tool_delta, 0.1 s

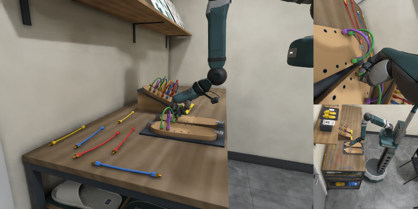R 98 249 809, -15 91 39, -99 -14 -6, 2, tips 16 38 124, 24 56 125, 6 54 125. Base. Camera 307, 0 25 97, 100 -1 0

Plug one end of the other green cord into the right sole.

R501499501500500500498t502515495i498492497m500493497 B500500500
